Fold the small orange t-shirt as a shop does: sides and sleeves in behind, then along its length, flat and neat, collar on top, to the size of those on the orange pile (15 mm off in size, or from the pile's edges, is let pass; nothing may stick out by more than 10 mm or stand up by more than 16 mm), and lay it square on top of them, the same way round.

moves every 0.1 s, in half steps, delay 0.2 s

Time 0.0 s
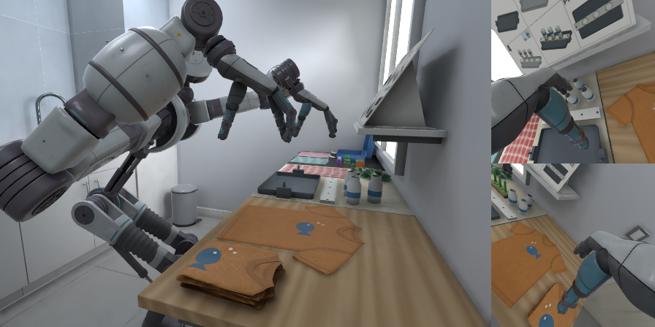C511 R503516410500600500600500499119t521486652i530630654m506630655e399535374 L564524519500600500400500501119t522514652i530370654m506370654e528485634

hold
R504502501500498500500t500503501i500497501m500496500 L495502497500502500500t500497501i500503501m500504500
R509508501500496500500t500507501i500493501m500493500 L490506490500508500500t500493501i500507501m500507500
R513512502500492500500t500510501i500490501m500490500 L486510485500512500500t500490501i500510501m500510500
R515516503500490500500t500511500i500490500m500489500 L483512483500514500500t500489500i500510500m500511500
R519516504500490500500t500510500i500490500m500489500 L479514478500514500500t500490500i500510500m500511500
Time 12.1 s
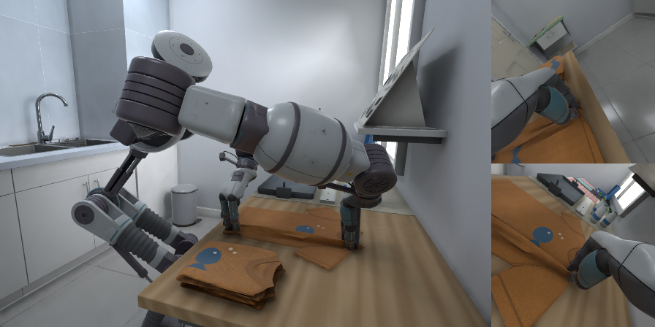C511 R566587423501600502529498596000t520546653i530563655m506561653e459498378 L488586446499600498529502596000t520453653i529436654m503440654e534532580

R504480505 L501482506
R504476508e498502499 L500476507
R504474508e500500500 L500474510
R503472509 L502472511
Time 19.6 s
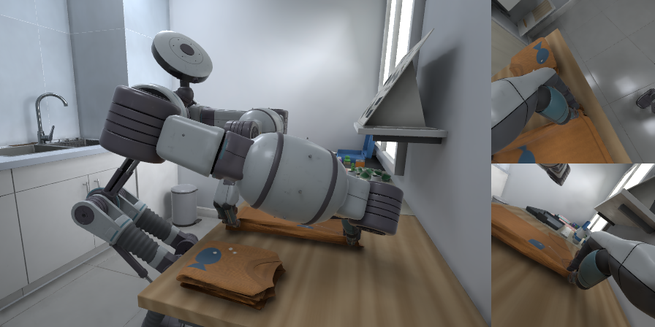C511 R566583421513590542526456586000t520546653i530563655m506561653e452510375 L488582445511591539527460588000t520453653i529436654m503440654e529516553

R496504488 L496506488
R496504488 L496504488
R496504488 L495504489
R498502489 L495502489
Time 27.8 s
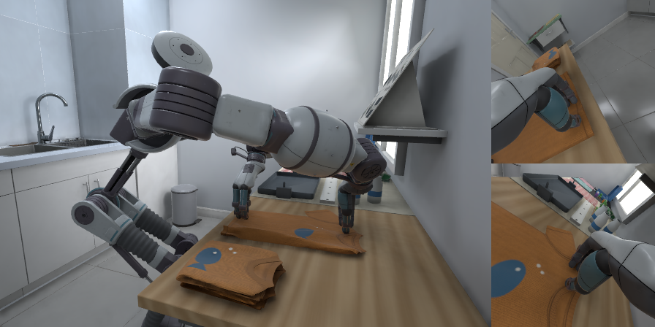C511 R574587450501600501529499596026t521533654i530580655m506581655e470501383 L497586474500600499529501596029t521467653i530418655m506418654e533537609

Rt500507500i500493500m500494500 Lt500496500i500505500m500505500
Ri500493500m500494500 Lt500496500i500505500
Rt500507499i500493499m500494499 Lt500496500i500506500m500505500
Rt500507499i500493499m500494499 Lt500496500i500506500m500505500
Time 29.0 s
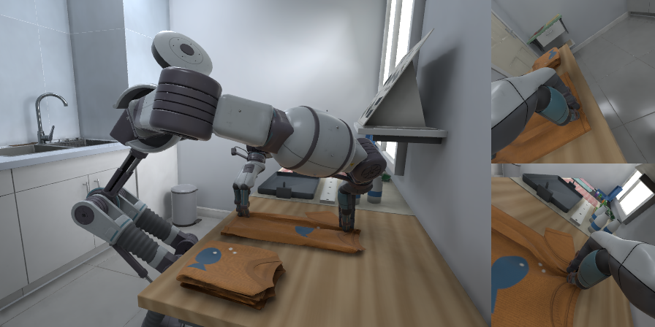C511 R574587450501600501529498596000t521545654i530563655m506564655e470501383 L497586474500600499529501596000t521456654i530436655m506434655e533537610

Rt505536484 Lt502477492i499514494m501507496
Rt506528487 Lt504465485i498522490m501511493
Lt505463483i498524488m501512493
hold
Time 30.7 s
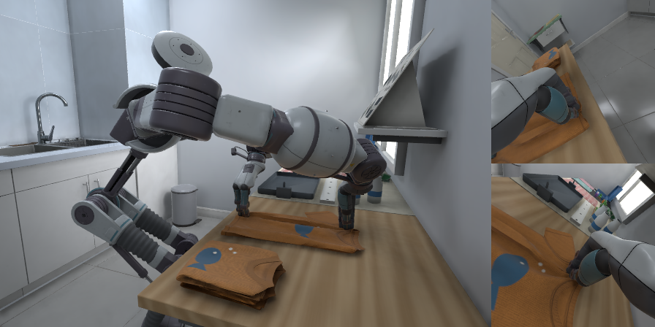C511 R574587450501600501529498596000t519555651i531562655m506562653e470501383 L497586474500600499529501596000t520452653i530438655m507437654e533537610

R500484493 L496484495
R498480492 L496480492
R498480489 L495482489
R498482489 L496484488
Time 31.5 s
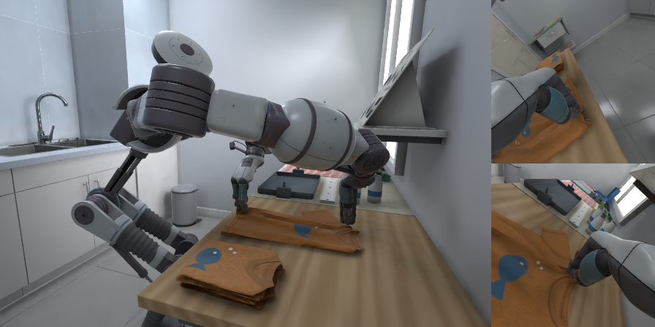C511 R573581446501600501529498596000t519555651i531562655m506562653e468500382 L495580471500600499529501596000t520452653i530438655m507437654e534534606

Rt504518493i499488494m500496498
Rt504514494i500489495m500497498
Rt503508496i500493497m500499499
Rt502502498i499497498m499501500
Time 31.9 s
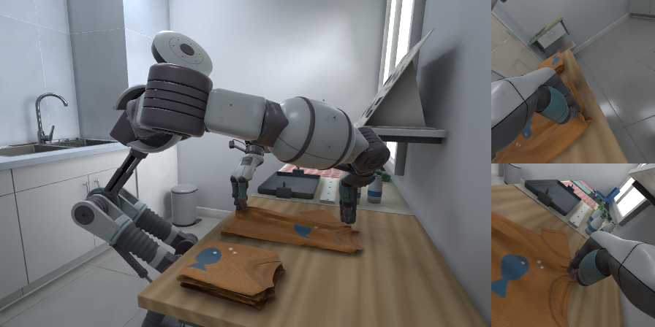C511 R573580445501600501529498596000t519555651i531563655m506562653e467500382 L495579470500600499529501596000t520452653i530438655m507437654e534533604

Rt501495500i500501500m499503501
Rm499503502
Ri500501501
R498498499
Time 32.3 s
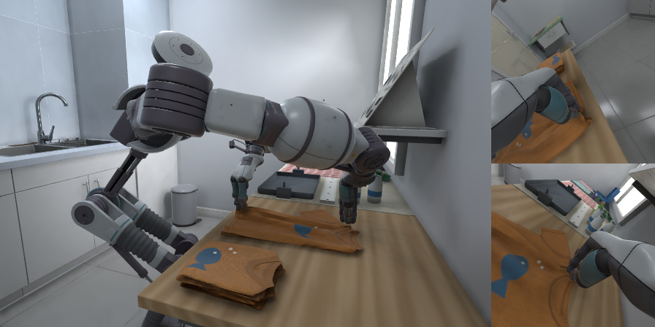C511 R573580445501600501529498596000t519553651i531564654m505564654e467500382 L495579470500600499529501596000t520452653i530438655m507437654e534533604

R499492494t501507498i500495498m501497499 L498494496
R498486489t503519492i499487494m501492496 L497486491
R496480485t504528487i498481490m502489494 L494480484
R494476481t503519492i498487494m501494497 L494476481
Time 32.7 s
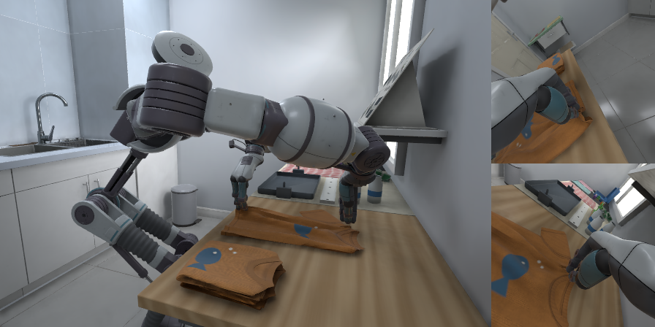C511 R573579445501600501529498596000t520552651i532563655m505565654e466500381 L495578469500600499529501596000t520452653i530438655m507437654e534533604

R493474478t503510496i502492497m501497499 L493474478e504478476
R493472475t504503498i506496499m500499499 L493472475
R494470474t501495501i501502501m500501501 L491470474
R493470471t500494501i499503501m500502500 L490470472
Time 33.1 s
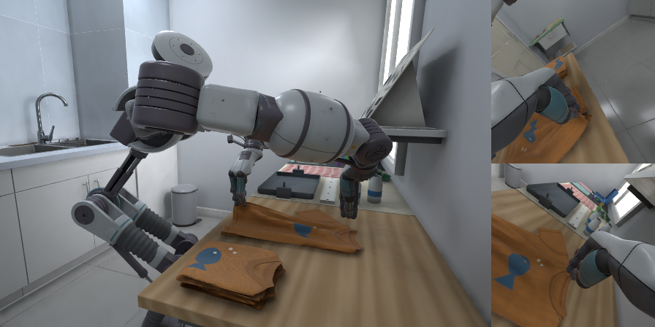C511 R571574441501600501529498596000t519556649i533563654m505564654e463499380 L494573465500600499529501596000t520452653i530438655m507437654e535530599

R493472471 L492472470
R492474473t500498501 L492474473
R493476475t502513496i499491496m500495498 L493476475
R492478480t504525490i498482492m501491496 L495478479
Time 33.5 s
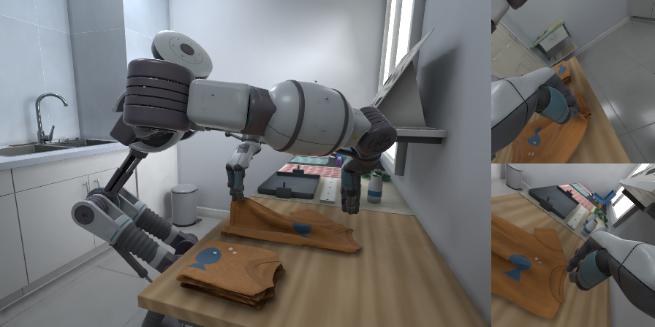C511 R570567435501600501529498596000t519550650i532566655m505565654e460498379 L492567459500600499529501596000t520452653i530438655m507437654e536526593

R494484484t500490502i499502501m500500501 L495484482
R496488488t500490503i498505502 L496490488
R498494492t500491503m500502501 L497494493
Rt500496502i499502501
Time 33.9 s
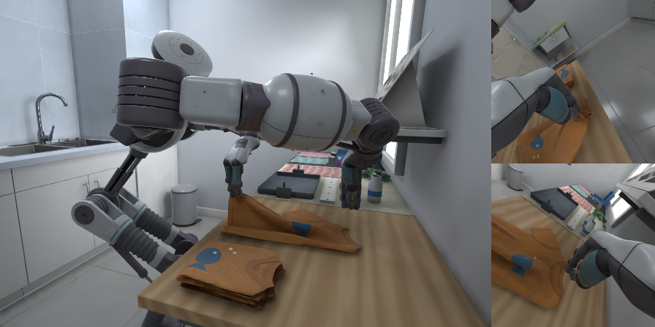C511 R568563430501600501529498596000t519553650i533563654m505563654e457498378 L491563455500600499529501596000t520452653i530438655m507437654e536523587

Rt501500501
hold
Rt501502500i499499499
R501502503t501499500i499505499m501505500 L500502500
R501502506t501495500i499511500m501509500 L501504506
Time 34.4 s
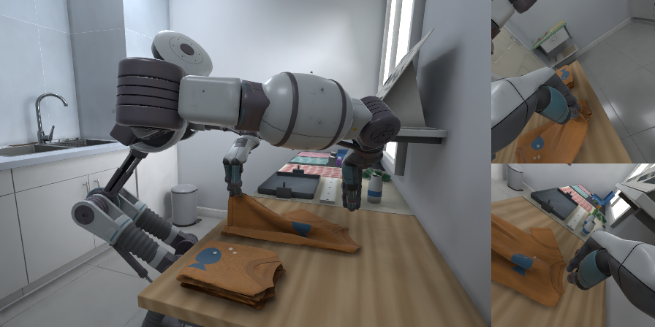C511 R568563430501600501529498596000t520546653i531566656m505565655e457498378 L490562454500600499529501596000t520452653i530438655m507437654e536523586

R500504507t501492500i500511500m500511500 L503508509
R502504508t501490501i499510500m500511500 L505512513
R502506511t500489501i500509500m500511500 L506514516e501504520
R503506514t500489501i500511500m500511500 L506516519e501504523
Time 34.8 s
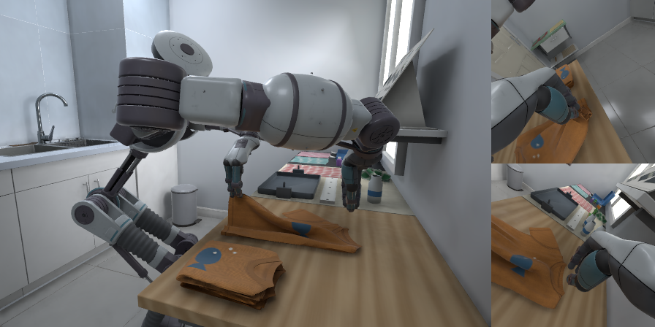C511 R568563431501600501529498596014t521541653i530576655m506575654e457498378 L491564456500600499529501596000t520452653i530438655m507437654e536524588

R501508516t500489500i500511500m500511500 L508518520e500508524
R501510516t500489500i500511500m500511500 L507522522e499514526
R503510517 L509524523e499514526
R502510518 L509526523e500514529
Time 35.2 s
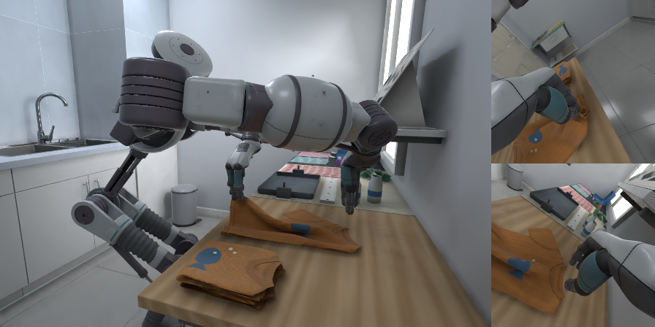C511 R569565434501600501529499596040t521528654i530589655m506588654e458497378 L492567460500600499529501596000t520452653i530438655m507437654e536525592

R502510518 L509526523
R502510518 L510526521
R504510519 L507530522
R504510519 L506530519
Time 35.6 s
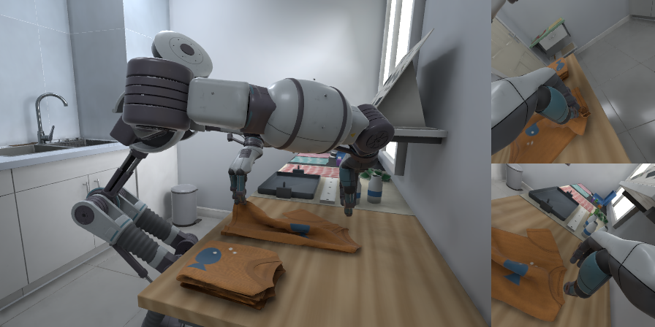C511 R569567438501600501529499596052t521522654i530594655m506594654e460498379 L494573464500600499529501596000t520452653i530438655m507437654e535528598

R502510518 L506528519
R500510517 L506524516
R500508514 L504522515
R501506513 L505520513
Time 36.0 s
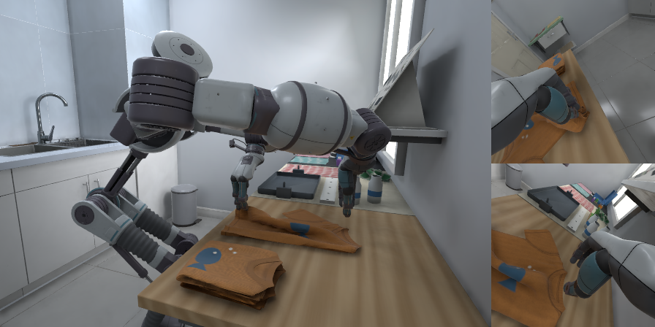C511 R570569442501600501529499596052t521522654i530594655m506594654e461497380 L495579469500600499529501596000t520452653i530438655m507437654e535532603

R502506511 L505518511
R503506509 L504516508
R503504507 L503512507
hold
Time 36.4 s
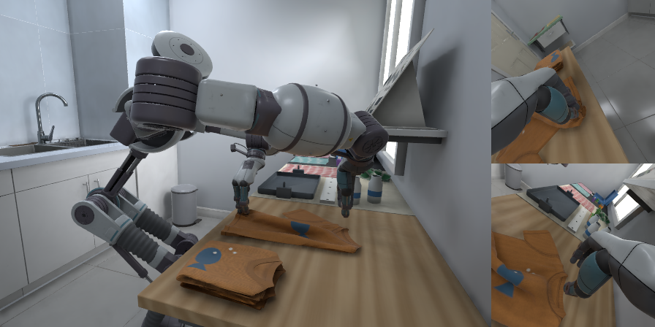C511 R570571444501600501529499596052t521522654i530594655m506594654e463497380 L496583471500600499529501596000t520452653i530438655m507437654e534535606

L500502500
hold
L500502500
hold
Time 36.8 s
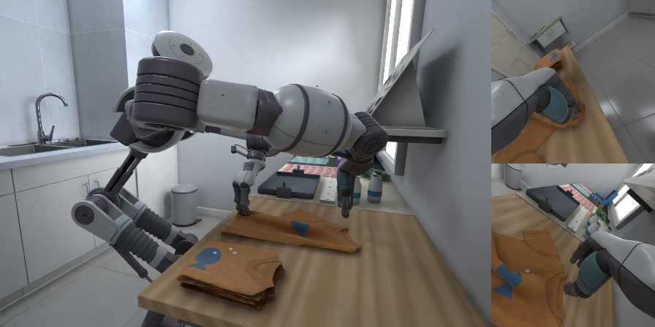C511 R570571445501600501529498596052t521522654i530594655m506594654e463497380 L497584472500600499529501596000t520452653i530438655m507437654e534536607

Rt500501500i500499500m500499500
R498502503499498502500t500497500i500502500m500503500
R494504505499496502500
R493506510500494500500
R492508512500492500500
R491510513500490500500
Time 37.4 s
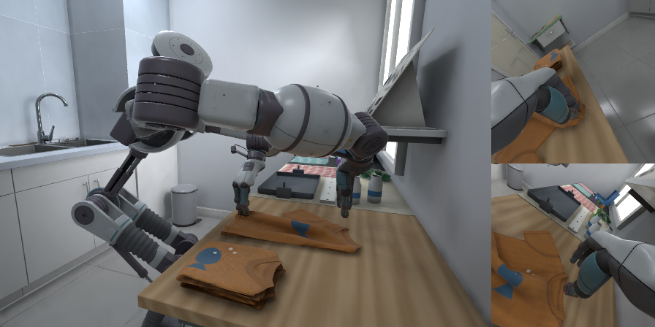C511 R570571445500600501528499596055t521520654i530595655m506596654e464497381 L497584472500600499529501596000t520452653i530438655m507437654e534536607

R488512514500488500500
R487514515500486500500
R487516515500486500500
R489518516502486501500
